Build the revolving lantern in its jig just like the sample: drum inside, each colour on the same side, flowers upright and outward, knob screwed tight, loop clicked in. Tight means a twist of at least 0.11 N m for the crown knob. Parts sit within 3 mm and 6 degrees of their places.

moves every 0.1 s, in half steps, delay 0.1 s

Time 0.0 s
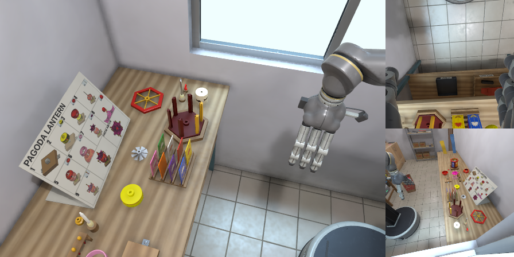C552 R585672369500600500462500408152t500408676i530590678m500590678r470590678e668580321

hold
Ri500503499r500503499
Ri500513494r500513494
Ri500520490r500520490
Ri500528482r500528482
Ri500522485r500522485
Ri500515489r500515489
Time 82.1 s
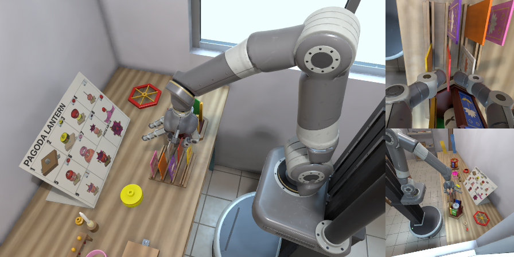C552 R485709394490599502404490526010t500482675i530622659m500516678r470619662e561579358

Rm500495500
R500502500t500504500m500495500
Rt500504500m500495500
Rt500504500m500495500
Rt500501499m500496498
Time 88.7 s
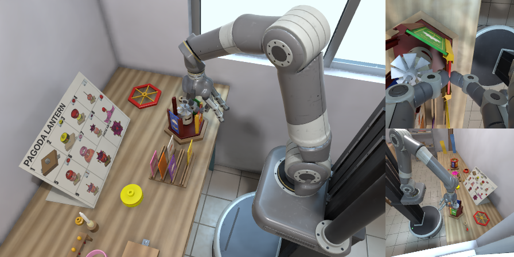C552 R503706431505600499596495473000t500488675i530601675m500508677r470595676e550582367

R500498500t500506498i500504498m500490496
R500496500t500501500i500501500m500499500
R500490500t500498500m500501500
R500484500t500497500m500503500
R501470497t500496499m500503499
R500460494t500501499i500503498m500500499r500502499
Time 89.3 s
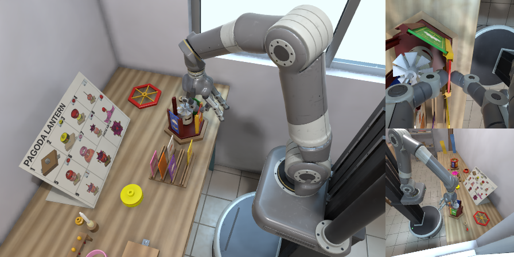C552 R503703431505600499596495473002t500485675i530600675m500511678r470595676e553582366

R494464477t500498500i500510494m500504500r500511494
R485474457499498498500t500498501i500516489m500504501r500517491
R478484431499498496500t500497501i500520486m500505501r500519489
R475490411499500496500r500515489
R472504402499500496500i500509493r500512490
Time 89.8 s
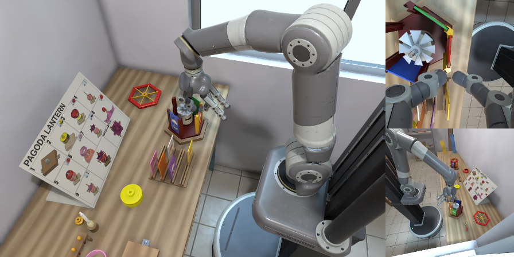C552 R500696419506600499596493473009t500483675i530614666m500515678r470613666e561579361

R471518400498500494500i500505495r500509492
R471524406i500505495r500510491
R476520419497500499500i500505495r500509492
R486514441497500499500r500505496
R490510465r500505496
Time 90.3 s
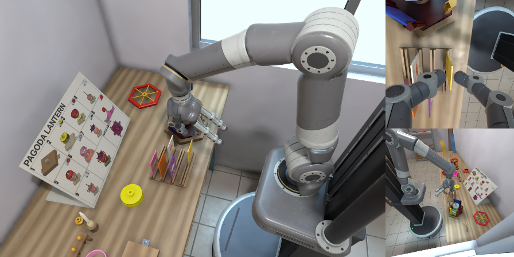C552 R493700394510600498596490473011t500482676i530623658m500516678r470622659e560579357

R495504485i500501499r500502498
hold
Rr500501499
hold
R500502500
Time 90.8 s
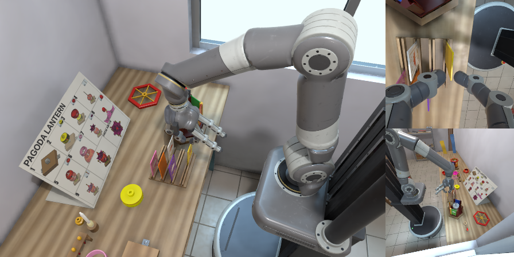C552 R492701391510599498596490473011t500482676i530624657m500516678r470623659e560579357

R504510501
R508520499
R510528499
R510534499500498500500
R504530499
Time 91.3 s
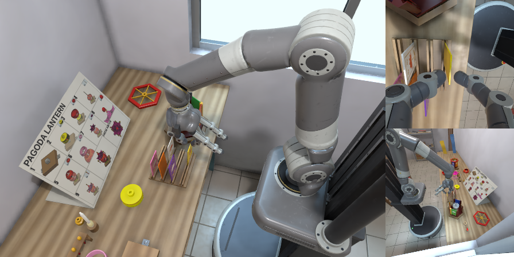C552 R493706391510599497596490474011t500482676i530624657m500516678r470623658e558579357

R500522500t500504500m500496500
R500512500m500495500
Rt500504500m500495500
Rt500504500m500494500
R500500500t500504500m500495500
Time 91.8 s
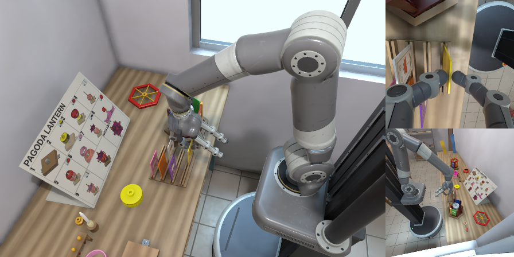C552 R494710391510599498596490474003t500486676i530624657m500512678r470623658e556580357

Rt500504500m500495500
Rt500502499i500499501m500495497r500501499
R500498500t500507496i500497503m500486493r500498502
R500490500t500512494i500494505m500479489r500494505
R500480500t500513494i500492506m500479489r500491507
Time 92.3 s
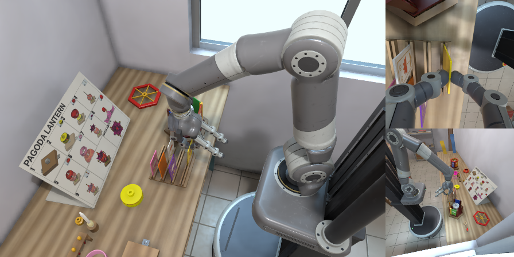C552 R494709391510599497596490474000t500488675i530622659m500509678r470621660e557580357

R500470500t500513494i500492506r500491507
R500458500i500492506r500492506
R500436500i500492505r500492505
R500414500i500492505r500493505
R500402500i500492505r500494504
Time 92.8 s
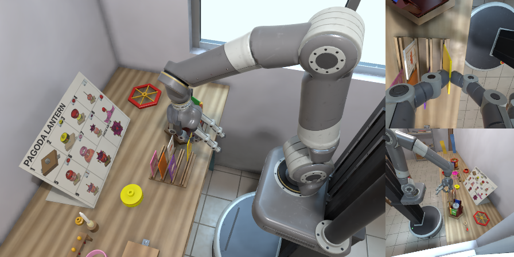C552 R494694391509600498596490474000t500488675i530610668m500508678r470608670e566578357

R501402502i500493504r500495503
R498418505499492498500i500493504r500499500
R495442510499482498500i500493504r500499500
R490468519497464499500r500498501
R487484528497446499500i500495503r500495502
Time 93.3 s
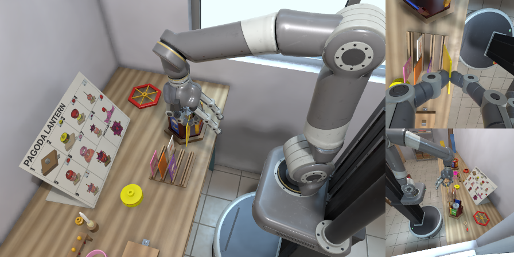C552 R493675393510600499599490489000t500488675i530600673m500508678r470604672e573577357

R485492535497432499500i500495503r500495502
R482494540497420499500
R482492545499414498500r500495502
R480492545500412500500
R479492543498412501500
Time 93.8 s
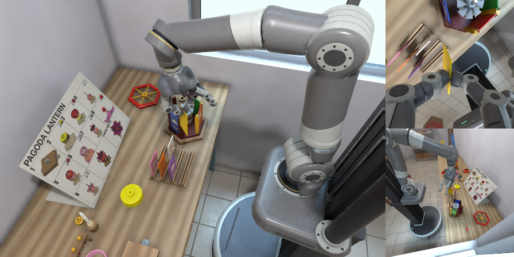C552 R488672404510599504579490560000t500488675i530595676m500508678r470596675e566578358

R482492545497412499500
R482492545499414498500
R482492545499414498500
R481490543499412498500
R482492545501412497500
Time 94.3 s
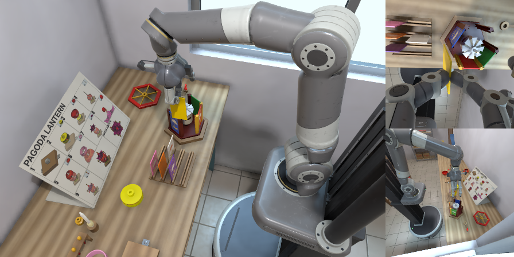C552 R483670417506599509507490599000t500488675i530595676m500508678r470595676e560579360

R484494544502414499500
R482496545502414499500
R483500547501412497500
R482502545501412497500
R483504542502416499500
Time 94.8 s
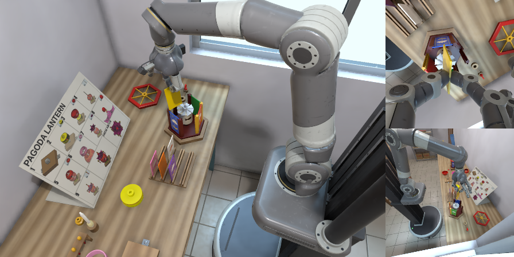C552 R477670429499599512431491572000t500488675i530595676m500508678r470595676e556580363

R485508541503422501500
R488512532503436501500
R492516524502454499500
R494520513502474499500
R498524505501490502500
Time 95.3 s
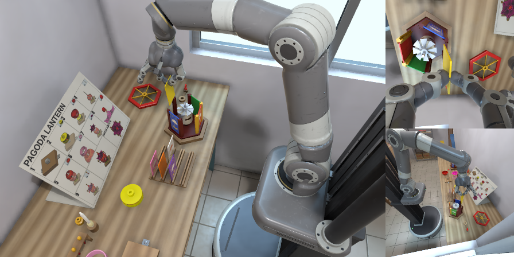C552 R474674437493599511404490527000t500488675i530595676m500508678r470595676e552582368

R500516500
hold
R500500500
hold
R500502500
R500506500501500504500
R500510500503498508500
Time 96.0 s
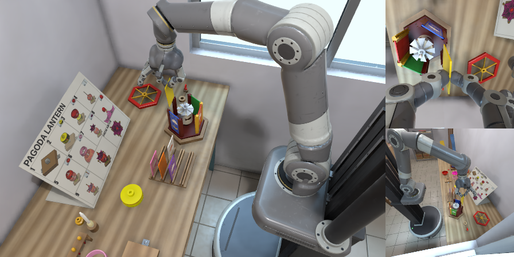C552 R474676437492599511404489526000t500488675i530595676m500508678r470595676e553582368

R502510499
R502510499
R499506496503500501500
R498504494
R501506496500500500500
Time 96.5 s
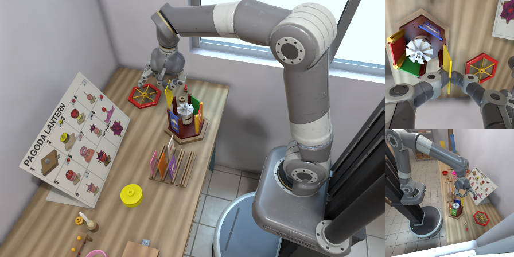C552 R474679437489599513404486525000t500488675i530595676m500508678r470595676e554581367

R500512500
R501520508494500502500
R503530514489500504500
R505542515489500504500
R503554509490500501500
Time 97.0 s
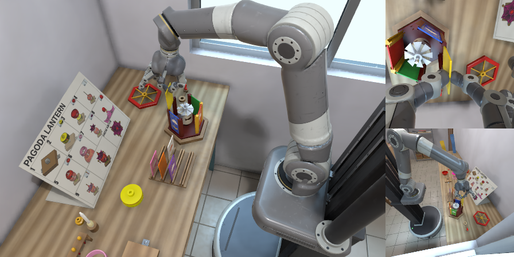C552 R474684438487599508404486525000t500488675i530595676m500508678r470595676e551583370

R501560504494500496500e463516515
R499564503497500492500e456520513
R498560501497500492500
R501550502497500492500
R500536500498500494500
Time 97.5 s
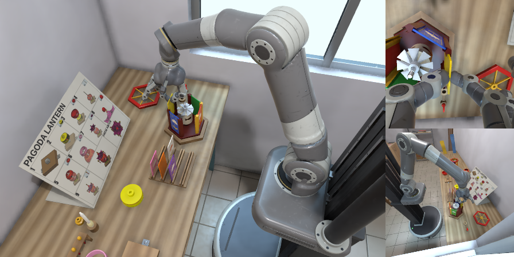C552 R475701439492600502404492526000t500488675i530595676m500508678r470595676e541588375

R499526498501500496500
R499514498
R500506500
hold
hold
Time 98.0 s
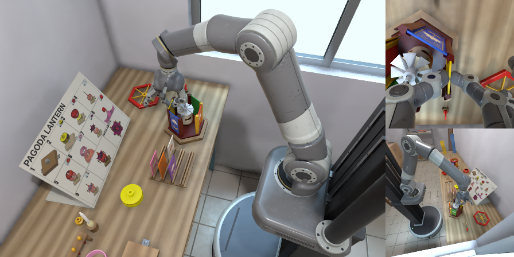C552 R474706439495600502404494526000t500488675i530595676m500508677r470595676e538589375

R500500500
hold
Rt500510496m500485493
Rt500503499m500495498
R500496500t500499500m500501500
R500490500t500498500m500502500
R500482500t500497500m500503500
R499466496t500496500m500503500
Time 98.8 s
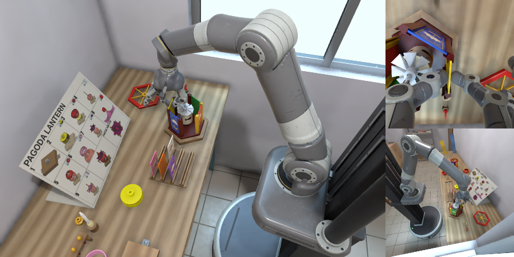C552 R474704439495600502404494526002t500486675i530595676m500511678r470595676e539589375

R499456490
R495462468i500512494m500504500r500512494
R489476445t500498500i500517491r500520489
R483488417498500501500i500521487r500520488
R478494395499500503500i500516489r500516489
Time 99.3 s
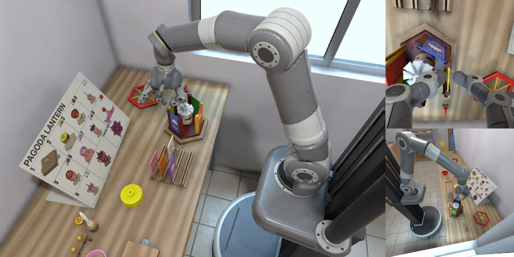C552 R472696430494600502404494526009t500482676i530607670m500515678r470609669e544586371

R476504385501500502500i500513490m500501500r500511491
R477512381501500502500i500509493r500508493
R475516382499500503500r500505496
R476514383499500503500i500503497
R479514393499500503500i500501499r500501499
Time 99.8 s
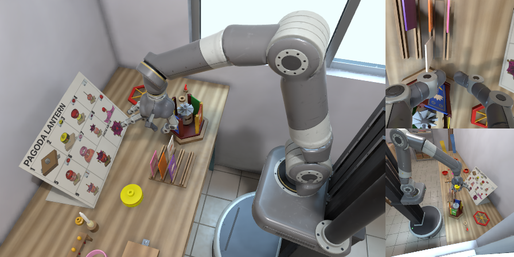C552 R465698395492600503404491527011t500482676i530624658m500516678r470625657e550582360

R482514407499500503500
R487510433i500503497
R492506460501500502500i500503497
R496502482r500503497
R500500494r500503497
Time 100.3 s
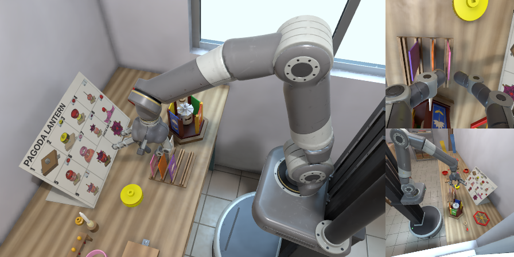C552 R462701379490599503404489527011t500482676i530622659m500516678r470620661e551581356

Rr500503497
Rr500503497
Rr500506494
R499508503
R497520503
R497530503
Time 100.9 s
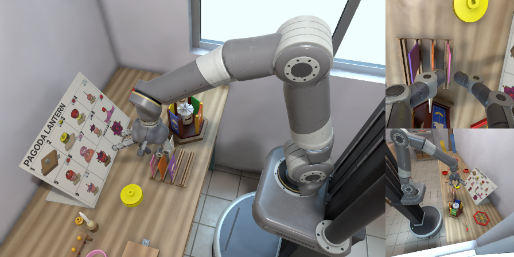C552 R461703379490599503404490527011t500482676i530622659m500516678r470619662e549582356

R498534501
R500530500
R500520500t500504500i500503497m500496500
R501510502m500495500
R501504502t500504500
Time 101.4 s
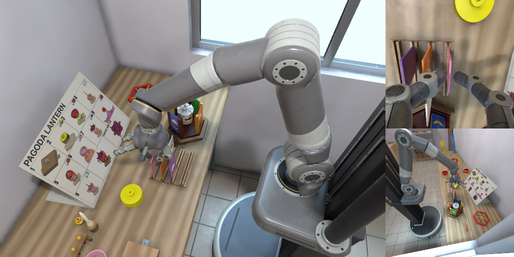C552 R461710379490599503404490527007t500484676i530622660m500514678r470619662e546583356

Rt500504500i500503497m500495500
Rt500504500m500495500
R500500500t500504500m500495500
Rt500502499m500496498
R500500500t500506497i500501499m500488494r500503497
R500492500t500511494i500497503m500481490r500499501
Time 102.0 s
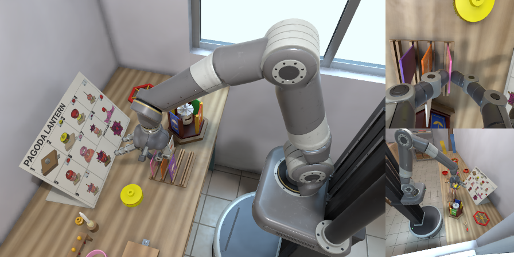C552 R461710380490599503404489527000t500487676i530621660m500510678r470619662e546583357

R500480500t500513493i500493505m500479489r500495504
R500468500t500513494i500492506r500494504
R500458500i500492506r500494505
R500438500i500492505r500494504
R500416500i500493505r500492505
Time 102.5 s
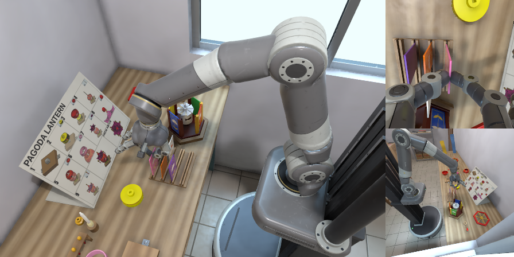C552 R461702379490599503404489527000t500488675i530612668m500509677r470611668e551581356

R500402500
R500402500499498498500i500495503m500480490r500494503
R502418506499494498500i500499500r500495502
R505438515499486498500i500501499r500495502
R511462532502474499500i500499500r500495503
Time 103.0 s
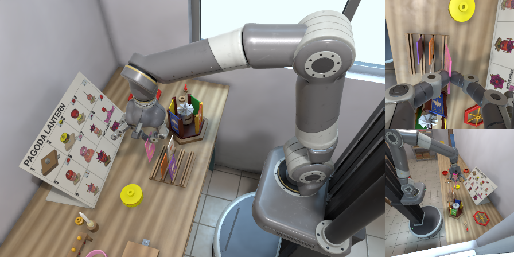C552 R462677380489599503403489523000t500488675i530604672m500509677r470601673e561579356

R517480547502462499500i500496502r500494503
R522486562502448499500
R524484572502440499500i500495502r500498501
R527484577503436501500i500496502r500499500
R528486579503434501500
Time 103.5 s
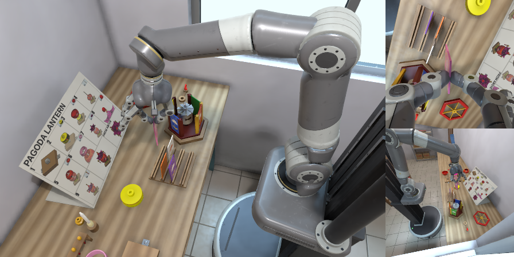C552 R467671396489599499403489478000t500488675i530600674m500509677r470596676e563579359

R528486579503434501500i500496502
R528486579503434501500
R527486577503436501500
R525486576503438501500
R525488576503436503500
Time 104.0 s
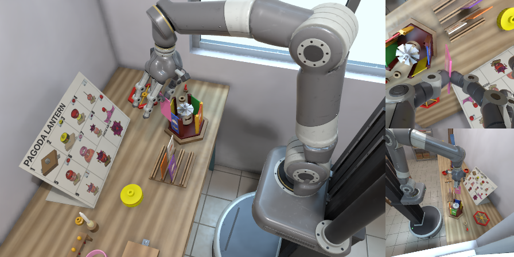C552 R475667417489599494434488425000t500488675i530595676m500509677r470595676e560580364

R527492577501434504500
R528500579501434502500
R525510576501438502500
R519510553501456502500e475512524
R512506528501476502500
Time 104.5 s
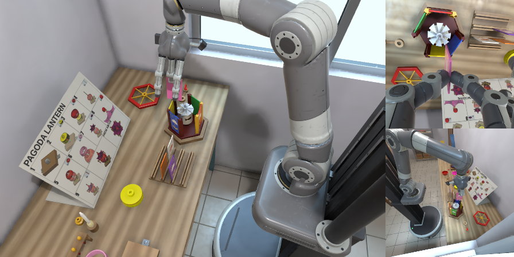C552 R482667438491599488488487402000t500488675i530595676m500509677r470595676e553583373

R504502511503486501500
R504504511502490499500
R505506513502490499500
R505506513500490500500e502504516
R505504513500490500500e511504526
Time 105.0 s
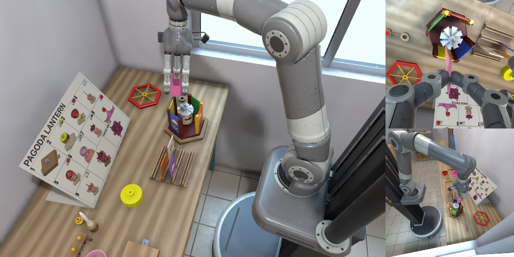C552 R484669442493599488501488401000t500488675i530595676m500509677r470595676e551584376

R505504515500488500500e520502531
R505506513500488500500e523502534
R505504513500490500500e526504537
R505506513499488503500e527506539
R505508515499488503500e529508545
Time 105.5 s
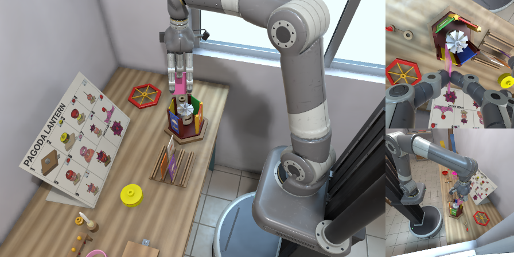C552 R485670446494599487512488401000t500488675i530595676m500509677r470595676e558585386

R506508517500488500500e532512548
R506510517500486500500e530514549
R505510515499486503500e529516547
R503514509499490503500e527514539
R502522506e513510525
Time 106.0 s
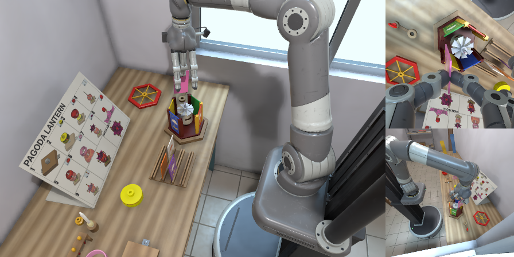C552 R487673450494599486525488404000t500488675i530595676m500509677r470595676e566589398

R501518502500498500500e503506509
Re501502502
hold
hold
R499506498503502501500
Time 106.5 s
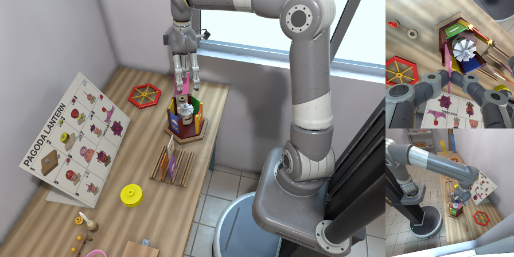C552 R487676451495599486526488404000t500488675i530595676m500509677r470595676e566590399

R499512498504502501500
R500512500
R500510500
R503508501
R507504502
